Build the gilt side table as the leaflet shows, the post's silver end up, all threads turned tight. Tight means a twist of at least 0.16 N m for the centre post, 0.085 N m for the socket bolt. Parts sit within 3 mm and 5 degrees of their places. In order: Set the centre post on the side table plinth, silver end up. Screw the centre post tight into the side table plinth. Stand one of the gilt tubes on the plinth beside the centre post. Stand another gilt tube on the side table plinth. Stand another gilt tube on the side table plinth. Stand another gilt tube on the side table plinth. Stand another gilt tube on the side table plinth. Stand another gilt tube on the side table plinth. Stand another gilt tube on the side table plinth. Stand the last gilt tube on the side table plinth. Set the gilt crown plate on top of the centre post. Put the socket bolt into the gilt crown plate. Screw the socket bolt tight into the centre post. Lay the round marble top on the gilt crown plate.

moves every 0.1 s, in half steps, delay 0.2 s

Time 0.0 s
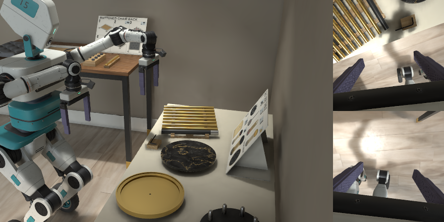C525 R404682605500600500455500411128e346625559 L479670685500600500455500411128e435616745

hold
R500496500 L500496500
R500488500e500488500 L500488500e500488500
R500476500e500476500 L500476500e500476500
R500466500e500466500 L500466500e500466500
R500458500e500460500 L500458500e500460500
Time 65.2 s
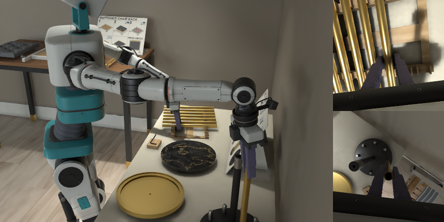C525 R561655477516599503519500402019e478593495 L519729696518598511495512401030e444635720

R500500500 L500500500500500500470
R500512500
R500526500
R500530500
R500528500
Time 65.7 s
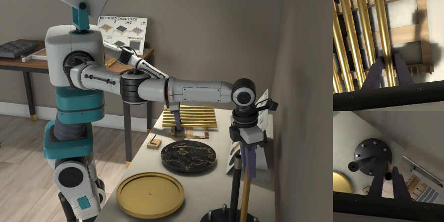C525 R561656477516599503519500402019e478593495 L519729696518598511495513401030e444635720

R499518502
R499508502500500500517
R498502499
hold
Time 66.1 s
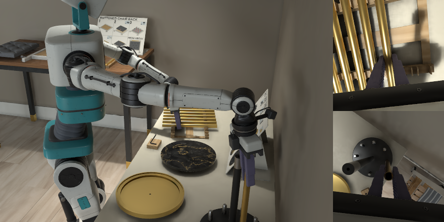C525 R561662477516599503519500402019e477596494 L519729696518598511495513401019e444635720

hold
R500492500500500500514 L500494500
R500450500 L500462500e500478513
R501412503500498500500 L501428498498498499500e499464522
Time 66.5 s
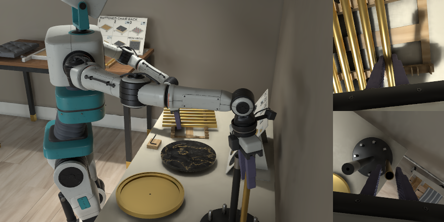C525 R561663477516599503519500402036e477596494 L519729696518598511495513401019e444635720

R496422516501482498500 L500420491488488505500e501466519
R493456535504464497500 L498432478476478514500e508474507
R487476561504454497500 L501436460469472519500
R482480591504452497500 L503436440468470521500
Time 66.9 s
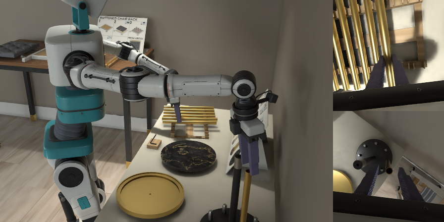C525 R560649479516599504524500403050e477591495 L518717695516598508499509400019e444629724

R478482607504456497500 L504438422467470523500
R475484612505462498500 L506438410467470523500
R475488614504466500500e489494494 L509440400467470523500
R475488614503468499500 L512442395467470523500
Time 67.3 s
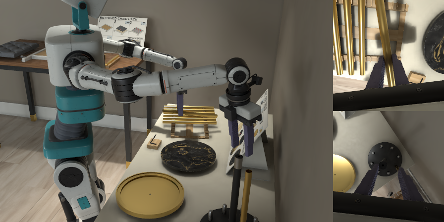C525 R557644497516598512556501417050e472590490 L519704683500599486521486403019e450626720

R475486614503470499500 L514444391468470526500
R475488612505472498500 L514448387468470526500e534498450
R475490614504472500500 L515450385469472524500
R475488614504472500500 L516450388468472526500
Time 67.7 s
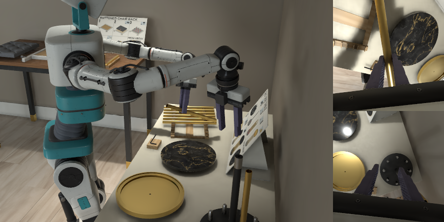C525 R551641521514598517574501433050e471589490 L521691660487591460547470417019e458626710

R476488615504474500500 L516454390468470526500
R475490612504474497500e528482529 L519456394468470526500
R475488612504474497500 L519458399470470527500
R474486611503474499500 L518460408469470528500
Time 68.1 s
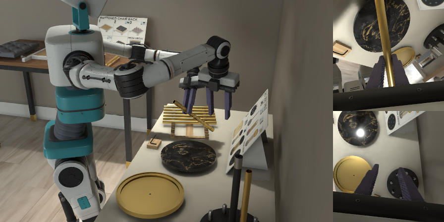C525 R546638546510597522587502450050e476588494 L524680635482575436570465439019e464627698

R474490611504472500500 L518460417469470528500
R475490612505472498500 L516462424469470528500e494522481
R476488610504472497500 L517462436471470528500e489526492
R474486611504472497500 L514464446471470528500e485536499
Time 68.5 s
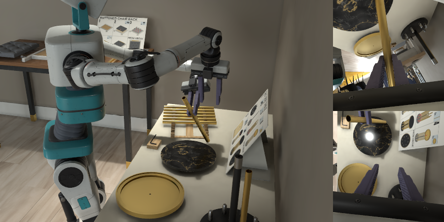C525 R540636571507597525595501469050e483584502 L528671614484553416589471465019e466632688

R474486611504470497500 L513464459470470529500e477542508
R476488603503470499500 L513460473470470529500
R486492563503482499500 L509454484479476523500
R496496520 L504444493485484515500
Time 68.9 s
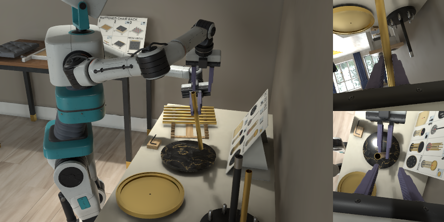C525 R534633596502596528600500491050e491580516 L532663601496530405599487491019e463639687

L500436496492492507500
R501500498500500500460 L501436498
R500500500500500500460 L500456500
R500500500500500500460 L499486502
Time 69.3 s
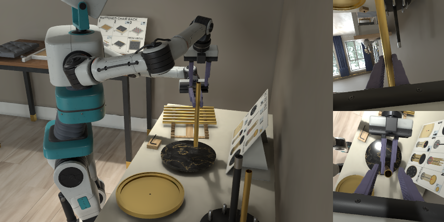C525 R533632604500596529600500499050e493580521 L533651599506518402600500506019e459642692

R501500498500500500462
L500500500
hold
hold
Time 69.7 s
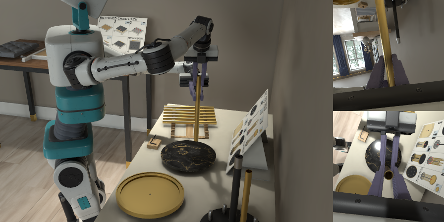C525 R533632604500596529600500499019e493580521 L533646599506518402600500506019e460641693

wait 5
R499500497
hold
hold
hold
L499500502500500500511
hold
hold
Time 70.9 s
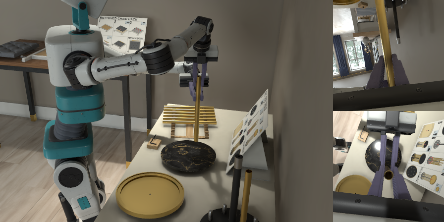C525 R533632604500596529600500499019e493580521 L533646599506518402600500506019e460641693

hold
L500498509
L497492546501502498500
R505500496500502500500 L493490583505506496500
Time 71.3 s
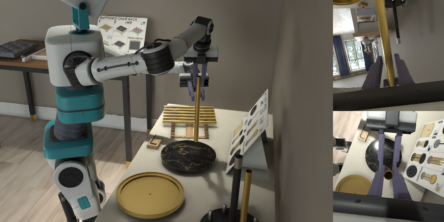C525 R533632603500596529600500499019e493580521 L533646599506518402600500506030e460641693

R529504468500512500500 L490502586516518488500
R557510433500522500500 L488520573528528479500e526444512
R567512414502526501500 L486538572532534474500e526440503
R566512413501528498500 L484550584532534474500
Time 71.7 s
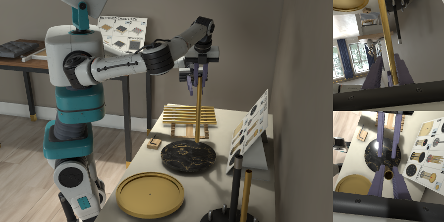C525 R535633601501596529600500495019e493580520 L532645614501524403600495500030e459637699

R562512415499528497500 L481560594532534474500
R559512413498528499500 L478566599532534474500
R558514411500528500500 L479572600533534473500
R554514409500526500500 L481576601533534473500
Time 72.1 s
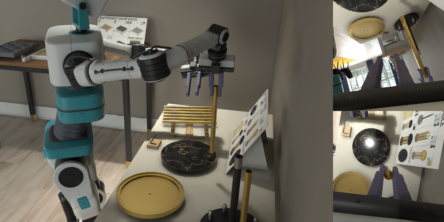C525 R550636582508596529597500475019e490583513 L528655632485547413594479472030e464626700

R551514407498526499500 L480578603532534474500
R548512408498528499500e493504487 L482576604530534473500
R547512405500528500500e493500492 L483574602530532473500
R544512403500528500500 L484574596533532473500e478500540
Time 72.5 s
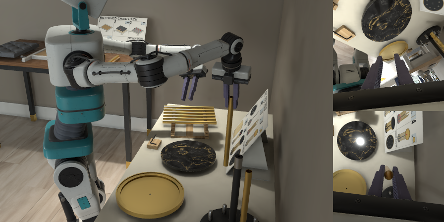C525 R562639562513596526590500456019e488586509 L524672654477570432578471444030e464623702

R539512403498530499500 L486572593533534473500
R534514400498530499500 L488568589530534473500
R530514398498530499500 L488566580530532473500
R527512396498530499500 L491562575531532472500
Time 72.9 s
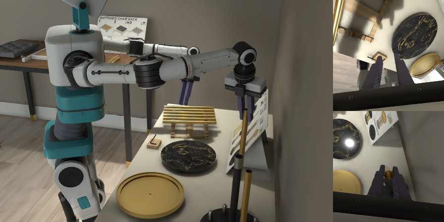C525 R572642540518596523578501437019e487587507 L520688676479588457554474420030e459623710

R521510395498532499500 L495558568531532472500
R514510394498534499500 L496554562530532473500
R506510394498534499500 L499550552530532473500
R498506394500534500500 L501546544530532473500
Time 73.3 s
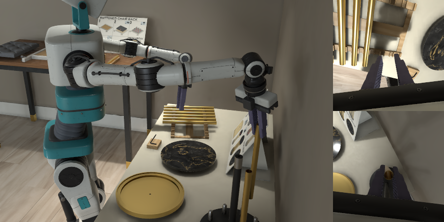C525 R578645517523596518561500421019e488589507 L518702693491598483528486405030e451626719

R488504393500536500500 L504540534530532471500e466502529
R480502403498536499500 L505532523528530474500
R485500440498522499500 L503518511518518485500
R496498482
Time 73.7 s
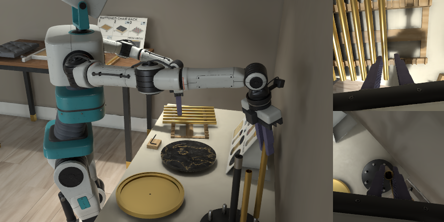C525 R577647494527596512538501407019e487591506 L518712703511599506502506400030e443627725

hold
hold
hold
hold
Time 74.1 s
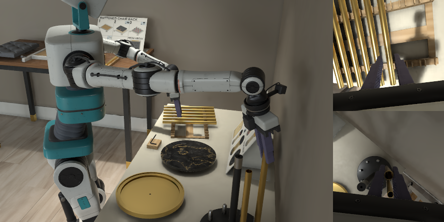C525 R576647486528596508529500404019e486591504 L519715704519597513495514401030e441628727

R498508499 L500520500
R496518500 L501540503498500499500
R496520500 L500548504
R498518499 L499546506
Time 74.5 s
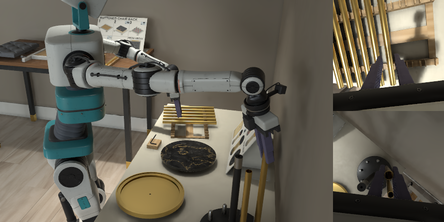C525 R576648486528596508529500404019e486591504 L519716704519597513495514401030e441629726

R500520500 L499544506
R500522500 L502536505
R498514499 L501520503
hold
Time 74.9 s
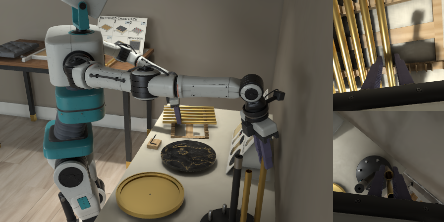C525 R575653486528596508529500404019e484593502 L519726705519598512495513401030e441633724

hold
hold
hold
hold
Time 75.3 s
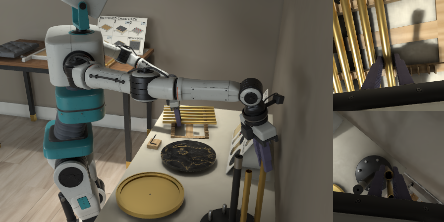C525 R575655486528596508529500404019e484594501 L519729706519597512495513401030e442634723

hold
R497496501
hold
hold
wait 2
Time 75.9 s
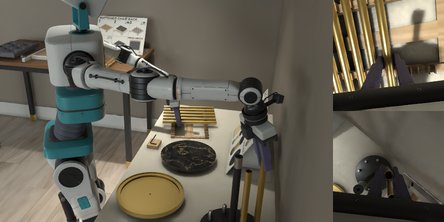C525 R575655486529595508529500404019e484594501 L519729706519597512495513401030e442634723

R500514500 L500500500500500500470
R500528500
R500532500
R497528501
R497518501
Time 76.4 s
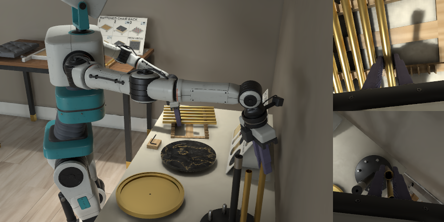C525 R575658486528596508529500404019e484595501 L519729706519597512495513401019e442634723

R500508500500500500517
R500502500
hold
hold
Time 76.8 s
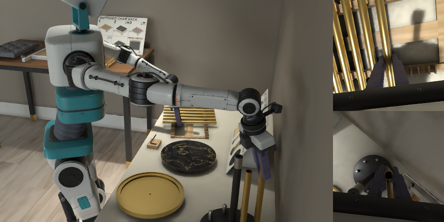C525 R575662486529595509529500404019e483597500 L519729706519597512495513401019e442634723

hold
hold
R500492500500500500514 L500494500
R500450500 L500464500
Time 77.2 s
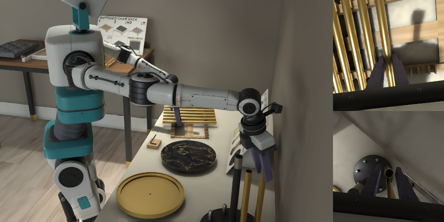C525 R575662486529595508529500404036e483597500 L519729706519597512495513401019e442634723

R498410504499498502500 L501432498499498502500
R491422516496480503500 L499424493492488507500
R485458531493462505500 L497432485482478513500e513470505
R474480556490452506500 L498438467476470519500e524474493
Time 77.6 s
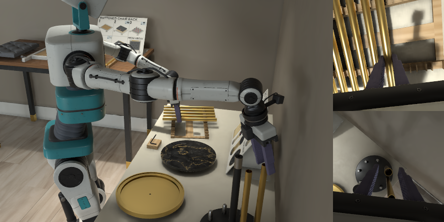C525 R575652486528596508529500404050e484593502 L519722706518598512495513401019e441631725

R464482583490450506500 L496440448472468521500
R455482599492454507500 L498440428471468523500
R453484607493458505500 L500440416470470525500
R452488608494462506500e482486488 L500444404470470525500
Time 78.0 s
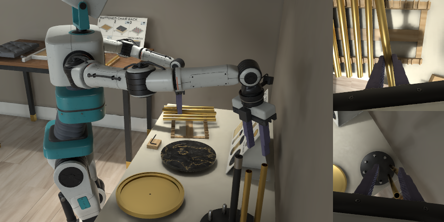C525 R570645498522597510559495419050e481589499 L518708698503600497515497401019e446626724

R452490608494464506500 L501444398469470524500
R451488610495466504500 L502448392469472524500
R453488611497470505500 L503450390471474523500
R454488609497470505500 L504452388473476524500e531498455
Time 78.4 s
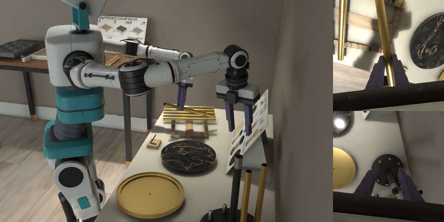C525 R559642522515598509580493441050e477587496 L518695678487595473540480411019e454625716

R453490611497470505500 L504454388470476525500e529500454
R453490611495472504500 L505454387470474525500
R454488609495472504500 L505456387470474525500
R453488607495470504500e528476545 L506456389470476527500
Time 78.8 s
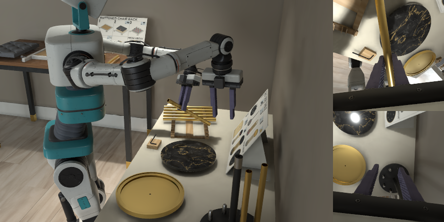C525 R549639546510599509592494461050e480584499 L519684653477583450561472426019e461625705

R453490607495470504500 L507456392470476529500
R455488608495472504500 L507456399469474531500
R454488609497472505500 L507458408469474531500
R454488609495470504500 L506460421469476531500
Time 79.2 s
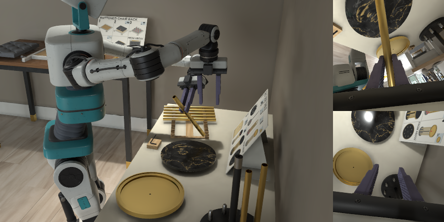C525 R539637570506600506598495483050e486579509 L520675628472564428580473446019e465629694

R455488608495468504500 L507458433472476530500
R453488607495466504500 L507458449471476532500e489526496
R458488598495468504500 L505456462472478530500
R474492561496480503500 L504452480479482525500
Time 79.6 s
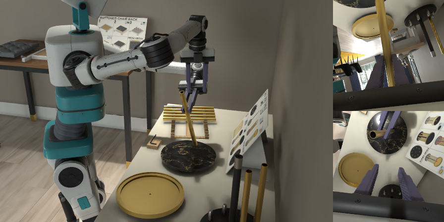C525 R529634594502600502600498506050e493575526 L521665610475538411593485468019e465635687

R491498520 L502442492486488517500
L501436498
R501500498503500499460 L501436498
R500500500502500501460 L500460500
